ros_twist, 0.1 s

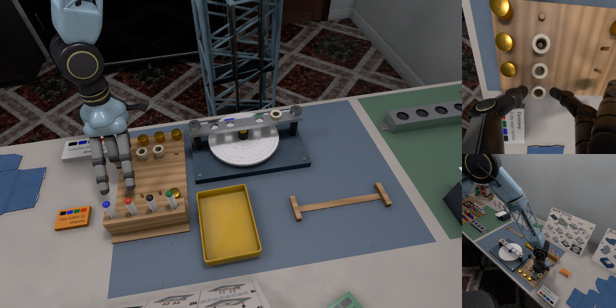R 428 -517 37, 4 0 -100, 98 -19 4, 41, tips 0 -33 176, 30 125 157, 0 31 178, -30 125 157. Base. Camera 1010 -391 620, -62 18 -77, 34 94 -6

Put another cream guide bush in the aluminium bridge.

twist: {linear: {x: 0.000, y: 0.000, z: 0.000}, angular: {x: 0.00, y: 0.00, z: 0.00}}
gripper: {position: 0.027}
thumb: {thumb_x: 0.000, thumb_y: 0.037, thumb_z: 0.000}
index: {index_x: 0.000, index_y: 0.000, index_z: 0.000}
middle: {middle_x: 0.000, middle_y: -0.037, middle_z: 0.000}
ring: {ring_x: 0.000, ring_y: 0.000, ring_z: 0.000}
cmd_vel: {linear: {x: 0.000, y: 0.000}, angular: {z: 0.00}}
